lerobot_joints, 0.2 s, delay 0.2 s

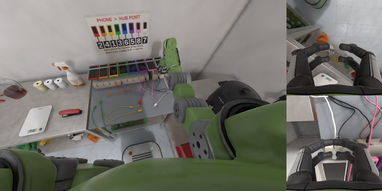R joints 11 50 19 29 138 123 36, 672 -314 123, 0 1 -100, 0 100 1, 0, tips 18 -7 131, 18 3 131, -18 11 130, -18 -12 130. L joints 75 -32 88 55 125 142 4, 173 555 104, 0 0 -100, -71 71 0, 21, tips 18 18 131, 18 -18 130, -18 -19 130, -18 19 131. Torso joints 706. Base. Camera 94 -13 738, 52 -11 -85, -20 -98 0
{"right_j1.pos": 11.4, "right_j2.pos": 50.5, "right_j3.pos": 19.2, "right_j4.pos": 29.4, "right_j5.pos": 137.7, "right_j6.pos": 123.4, "right_j7.pos": 36.0, "right_grip.pos": 0, "right_thumb_x.pos": 18.4, "right_thumb_y.pos": -6.6, "right_thumb_z.pos": 131.4, "right_index_x.pos": 18.4, "right_index_y.pos": 3.1, "right_index_z.pos": 130.6, "right_middle_x.pos": -18.4, "right_middle_y.pos": 11.1, "right_middle_z.pos": 130.3, "right_ring_x.pos": -18.4, "right_ring_y.pos": -12.4, "right_ring_z.pos": 130.3, "left_j1.pos": 75.2, "left_j2.pos": -32.2, "left_j3.pos": 87.8, "left_j4.pos": 54.5, "left_j5.pos": 124.6, "left_j6.pos": 142.0, "left_j7.pos": 4.5, "left_grip.pos": 17, "left_thumb_x.pos": 18.4, "left_thumb_y.pos": 18.5, "left_thumb_z.pos": 130.7, "left_index_x.pos": 18.4, "left_index_y.pos": -18.4, "left_index_z.pos": 130.3, "left_middle_x.pos": -18.4, "left_middle_y.pos": -18.8, "left_middle_z.pos": 130.3, "left_ring_x.pos": -18.4, "left_ring_y.pos": 18.7, "left_ring_z.pos": 130.6, "t1.pos": 705.8, "forward.pos": 0.0, "left.pos": 0.0, "turn_left.pos": 0.0}

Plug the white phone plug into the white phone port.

{"right_j1.pos": 11.4, "right_j2.pos": 47.5, "right_j3.pos": 22.6, "right_j4.pos": 31.0, "right_j5.pos": 136.3, "right_j6.pos": 125.6, "right_j7.pos": 34.4, "right_grip.pos": 0, "right_thumb_x.pos": 18.4, "right_thumb_y.pos": 17.3, "right_thumb_z.pos": 108.1, "right_index_x.pos": 18.4, "right_index_y.pos": -29.9, "right_index_z.pos": 96.6, "right_middle_x.pos": -18.4, "right_middle_y.pos": -22.6, "right_middle_z.pos": 99.7, "right_ring_x.pos": -18.4, "right_ring_y.pos": 21.6, "right_ring_z.pos": 99.7, "left_j1.pos": 75.2, "left_j2.pos": -32.1, "left_j3.pos": 87.7, "left_j4.pos": 54.5, "left_j5.pos": 124.6, "left_j6.pos": 142.0, "left_j7.pos": 4.5, "left_grip.pos": 16, "left_thumb_x.pos": 18.4, "left_thumb_y.pos": 17.7, "left_thumb_z.pos": 130.1, "left_index_x.pos": 18.4, "left_index_y.pos": -18.5, "left_index_z.pos": 130.2, "left_middle_x.pos": -18.4, "left_middle_y.pos": -19.1, "left_middle_z.pos": 130.2, "left_ring_x.pos": -18.4, "left_ring_y.pos": 18.6, "left_ring_z.pos": 130.6, "t1.pos": 705.9, "forward.pos": 0.2, "left.pos": 0.0, "turn_left.pos": 0.1}
